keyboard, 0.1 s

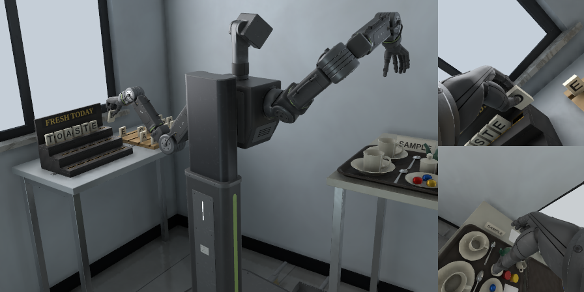R 602 293 1633, 0 100 0, 71 0 71, 81, tips 13 -10 103, 18 89 104, 3 90 105, -11 90 102, -24 88 86. L -537 555 2192, -44 88 19, 70 47 -54, 6, tips 13 -29 104, 20 -47 105, 6 -47 105, -8 -35 47, -18 -35 42. Base. Camera 713, -1 32 95, 100 3 0

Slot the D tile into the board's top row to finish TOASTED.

L> a6 f2 s8 x6
